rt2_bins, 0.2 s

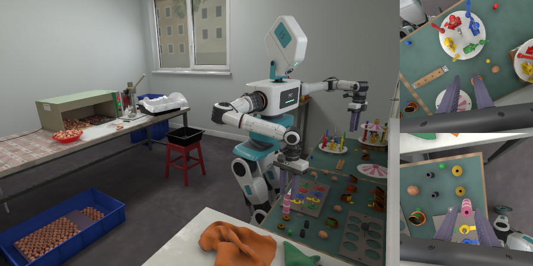R 402 -452 858, 0 0 -100, -100 10 0, 39. L 400 338 941, -1 0 -100, 17 99 0, 29. Base. Camera 815 -1303 1448, -70 63 -33, 68 73 -4

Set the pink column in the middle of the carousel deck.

0 128 128 107 128 128 128 177 128 128 128 128 128 128 198 128 128 128
